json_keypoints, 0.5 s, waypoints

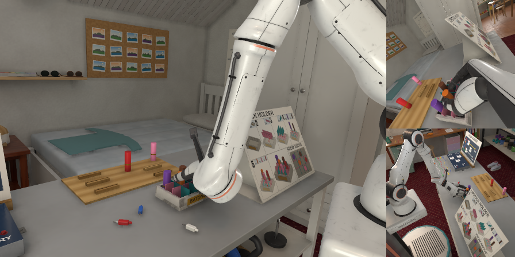R 592 -50 82, 85 -21 -48, -27 -96 -7, 15, tips 21 41 177, 22 92 178, 9 61 103, -14 56 91, -31 57 81. Base. Camera 182 628 432, 49 -84 -24, -86 -51 7
{"arm": {"points": [489.3, -25.2, 139.1, 596.5, -33.4, 82.9, 587.0, -66.8, 80.5], "thumb": [20.8, 40.7, 176.5], "index": [21.6, 92.3, 178.3], "middle": [8.7, 61.3, 103.2], "ring": [-14.3, 56.2, 91.2], "little": [-30.9, 56.9, 81.3]}, "base": [0.0, 0.0, 0.000]}

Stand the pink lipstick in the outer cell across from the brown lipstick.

{"arm": {"points": [489.1, -25.9, 209.0, 596.5, -33.3, 153.1, 587.0, -66.9, 150.3], "thumb": [20.9, 39.9, 176.6], "index": [21.6, 93.4, 178.3], "middle": [8.8, 62.0, 105.3], "ring": [-14.3, 57.3, 93.7], "little": [-30.8, 55.9, 83.6]}, "base": [-0.2, 0.2, 0.000]}
